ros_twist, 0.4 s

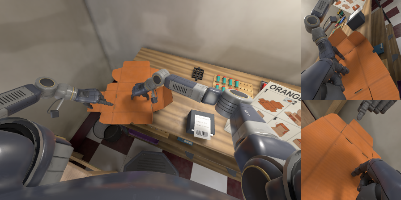R 467 109 16, 11 1 -99, -7 100 0, 58, tips 15 -3 124, 15 96 126, 6 44 74, -10 40 66, -21 39 60. L 361 297 82, 12 -16 -98, -19 96 -18, 71, tips 15 12 123, 16 -104 124, 6 -43 75, -10 -40 66, -21 -39 60. Base. Head 6 59. Camera 96 7 632, 51 5 -86, 10 -99 0

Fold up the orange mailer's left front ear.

right_twist: {linear: {x: 0.001, y: 0.001, z: -0.005}, angular: {x: 0.00, y: 0.00, z: 0.00}}
right_gripper: {position: 0.044}
right_thumb: {thumb_x: 0.001, thumb_y: 0.018, thumb_z: -0.001}
right_index: {index_x: 0.001, index_y: -0.022, index_z: 0.002}
right_middle: {middle_x: 0.000, middle_y: 0.000, middle_z: -0.012}
right_ring: {ring_x: 0.000, ring_y: -0.001, ring_z: -0.013}
right_little: {little_x: 0.003, little_y: 0.003, little_z: -0.011}
left_twist: {linear: {x: -0.014, y: 0.006, z: -0.023}, angular: {x: 0.00, y: 0.00, z: 0.02}}
left_gripper: {position: 0.044}
left_thumb: {thumb_x: 0.000, thumb_y: -0.051, thumb_z: -0.021}
left_index: {index_x: 0.000, index_y: 0.036, index_z: 0.004}
left_middle: {middle_x: 0.000, middle_y: 0.000, middle_z: 0.000}
left_ring: {ring_x: 0.000, ring_y: 0.000, ring_z: 0.000}
left_little: {little_x: 0.000, little_y: 0.000, little_z: 0.000}
cmd_vel: {linear: {x: 0.000, y: 0.000}, angular: {z: 0.000}}
head: {pan: 0.00, tilt: 0.00}
